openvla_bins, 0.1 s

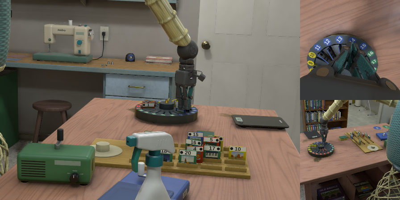R 144 20 1996, -4 98 21, -70 12 -70, 2. Base. Camera 1271, 4 -98 -21

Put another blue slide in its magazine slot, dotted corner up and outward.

128 130 128 128 128 128 0 128 128 128
